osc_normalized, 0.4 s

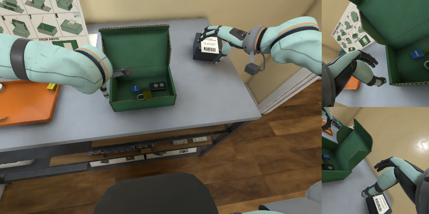R 516 -220 1010, 37 27 -89, 72 52 46, 70, tips 12 -2 105, 18 81 106, 3 80 106. L 466 131 926, 1 -1 -100, -87 -49 0, 43, tips 13 -11 104, 18 -67 105, 4 -67 106. Base. Head -8 50. Camera 159 -11 1304, 50 -9 -86, -14 -99 2

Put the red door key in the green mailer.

[0.001, 0.001, 0.000, 0.000, 0.000, 0.000, -0.73, 0.000, 0.000, 0.000, 0.000, 0.000, 0.000, 0.000, 0.000, 0.000, -0.009, 0.696, -0.021, -0.001, 0.005, 0.665, -0.07, 0.000, 0.000, 0.000, 0.000, 0.000, 0.000, 0.000, 0.000, 0.000, 0.000, 0.000, 0.000, 0.000, 0.000]
